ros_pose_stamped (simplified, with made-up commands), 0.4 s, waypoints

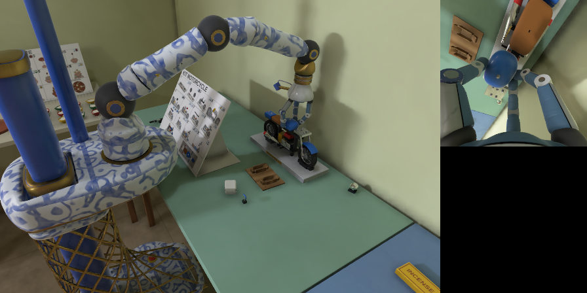R 648 -125 157, -5 0 -100, 100 -7 -5, 30, tips 0 -55 146, 6 3 145, -7 3 145. Base. Camera -49 -832 674, 40 74 -54, 87 -49 -3
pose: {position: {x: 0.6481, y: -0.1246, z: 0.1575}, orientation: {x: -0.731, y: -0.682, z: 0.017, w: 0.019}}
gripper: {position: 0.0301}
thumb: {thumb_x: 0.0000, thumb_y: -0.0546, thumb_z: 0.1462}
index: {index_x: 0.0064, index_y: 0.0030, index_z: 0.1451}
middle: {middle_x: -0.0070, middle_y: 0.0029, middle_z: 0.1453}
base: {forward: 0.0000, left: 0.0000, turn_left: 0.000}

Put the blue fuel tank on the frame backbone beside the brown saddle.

pose: {position: {x: 0.6580, y: -0.1230, z: 0.1540}, orientation: {x: -0.719, y: -0.695, z: 0.014, w: 0.015}}
gripper: {position: 0.0152}
thumb: {thumb_x: 0.0000, thumb_y: -0.0379, thumb_z: 0.1446}
index: {index_x: 0.0013, index_y: -0.0069, index_z: 0.1402}
middle: {middle_x: -0.0009, middle_y: -0.0071, middle_z: 0.1402}
